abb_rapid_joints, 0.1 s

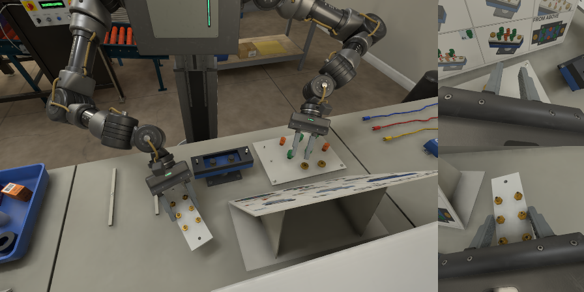R joints 49 17 -63 93 -34 -52 -104, 634 4 891, 66 39 -64, 51 -86 0, 59. L joints 5 72 -29 130 -25 -34 -100, 473 356 916, 72 -27 -64, -34 -94 0, 28. Torso joints 762. Camera 867 91 1429, -64 2 -76, 2 100 0
T_ROB_R: MoveAbsJ [49.1,17.2,-63.0,93.0,-33.5,-52.0,-103.9], vmax, fine, tool0;
T_ROB_R: g_MoveTo 59.2;
T_ROB_L: MoveAbsJ [5.2,72.5,-28.7,129.5,-24.5,-34.5,-99.7], vmax, fine, tool0;
T_ROB_L: g_MoveTo 28.4;
Set_torso [762.3];

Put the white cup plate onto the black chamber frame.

T_ROB_R: MoveAbsJ [50.4,20.9,-60.3,99.3,-44.4,-45.0,-101.5], vmax, fine, tool0;
T_ROB_R: g_MoveTo 49.8;
T_ROB_L: MoveAbsJ [5.2,72.5,-28.7,129.6,-24.5,-34.5,-99.7], vmax, fine, tool0;
